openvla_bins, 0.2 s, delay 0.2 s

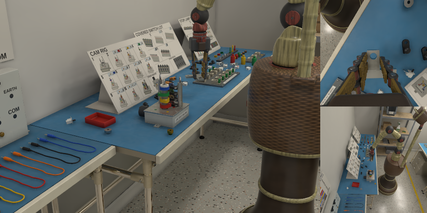R 187 -153 1803, 3 93 36, -98 9 -15, 29. Base. Camera 615, -2 -93 -35

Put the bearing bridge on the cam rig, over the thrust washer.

106 123 87 129 150 135 37 128 128 128
